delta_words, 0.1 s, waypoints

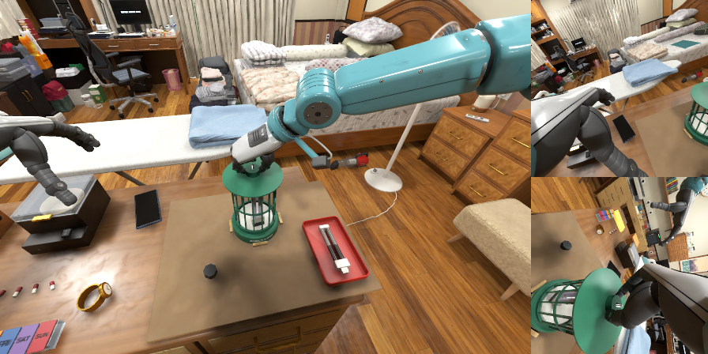R -31 314 379, -4 90 43, -99 2 -14, 15, tips 16 25 124, 15 66 125, 6 45 63. L -304 234 280, 37 92 14, 34 0 -94, 96, tips 14 27 114, 21 -121 115, 4 -122 116. Base. Head -17 42. Camera 536, 0 67 75, 100 0 0

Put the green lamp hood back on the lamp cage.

R right 1 down 2 tipaway 0 close 15t500501500i500499500m500499500 L right 0 close 1t500500500i500501500m500500500 B500500500 E505500
